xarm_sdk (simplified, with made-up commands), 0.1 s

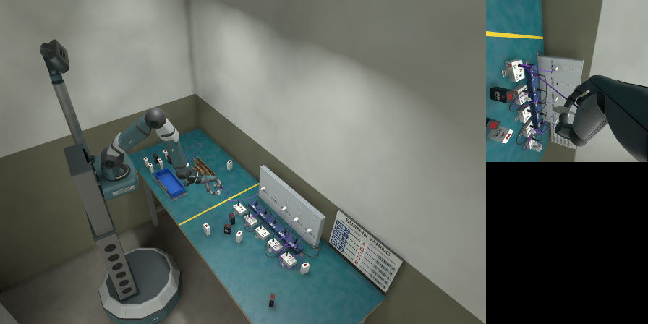R 526 -270 252, 26 -73 -64, 96 28 7, 4, tips 18 32 107, 19 58 109, 6 45 62. Base. Camera -43 -1492 1617, 38 66 -65, 87 -50 1
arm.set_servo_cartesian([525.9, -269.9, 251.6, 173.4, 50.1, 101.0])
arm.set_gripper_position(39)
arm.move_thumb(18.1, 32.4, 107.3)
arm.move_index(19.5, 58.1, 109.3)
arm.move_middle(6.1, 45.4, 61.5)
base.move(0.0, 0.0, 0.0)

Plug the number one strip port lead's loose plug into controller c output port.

arm.set_servo_cartesian([525.5, -270.1, 251.9, 173.3, 50.1, 101.0])
arm.set_gripper_position(0)
arm.move_thumb(20.1, 45.4, 100.3)
arm.move_index(21.2, 43.0, 99.1)
arm.move_middle(6.1, 45.4, 62.5)
base.move(15.3, -0.8, -6.2)
